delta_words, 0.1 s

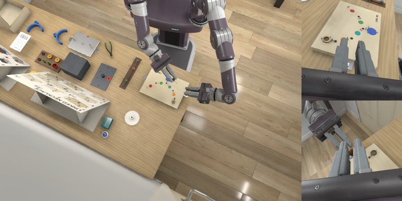R 47 1140 476, 58 45 -68, -79 12 -60, 13. L 125 1234 441, -87 41 27, 30 -1 96, 18. Base. Camera 2109, -5 95 30, 100 5 0

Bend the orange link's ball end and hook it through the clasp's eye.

R right 3 up 1 near 8 tipaway 4 cw 8 tipleft 3 close 13 L right 0 B500500500
